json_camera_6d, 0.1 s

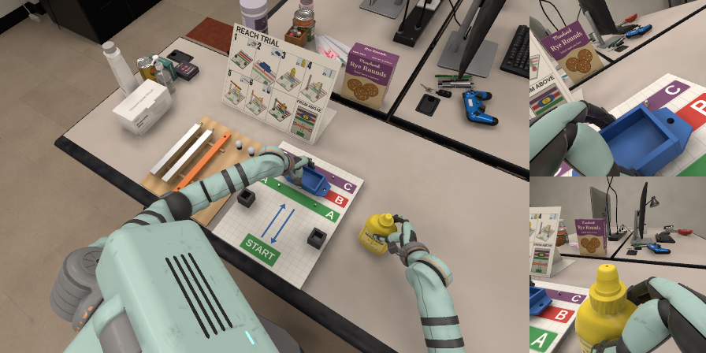R 320 139 899, -50 0 87, 64 -67 37, 45, tips 13 9 105, 17 66 105, 3 66 105. L 134 4 1077, 31 63 71, -55 73 -41, 62, tips 12 -3 104, 17 -77 105, 3 -77 105. Base. Camera 975, -6 -52 -85
{"right": {"position": [0.320, 0.139, 0.899], "rotation": [-0.583, -0.740, -0.336, 0.641, -0.673, 0.369], "gripper": 0.045, "thumb": [0.013, 0.009, 0.105], "index": [0.017, 0.066, 0.105], "middle": [0.003, 0.066, 0.105]}, "left": {"position": [0.134, 0.004, 1.077], "rotation": [0.774, 0.266, -0.575, -0.552, 0.728, -0.407], "gripper": 0.062, "thumb": [0.012, -0.003, 0.104], "index": [0.017, -0.077, 0.105], "middle": [0.003, -0.077, 0.105]}, "base": [0.000, 0.000, 0.000]}

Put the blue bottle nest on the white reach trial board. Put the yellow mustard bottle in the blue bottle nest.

{"right": {"position": [0.321, 0.140, 0.899], "rotation": [-0.582, -0.741, -0.336, 0.642, -0.672, 0.370], "gripper": 0.030, "thumb": [0.015, 0.050, 0.092], "index": [0.017, 0.038, 0.097], "middle": [0.003, 0.050, 0.101]}, "left": {"position": [0.134, 0.007, 1.082], "rotation": [0.774, 0.265, -0.575, -0.552, 0.728, -0.407], "gripper": 0.047, "thumb": [0.016, -0.045, 0.095], "index": [0.017, -0.048, 0.101], "middle": [0.004, -0.062, 0.103]}, "base": [0.000, 0.000, 0.000]}
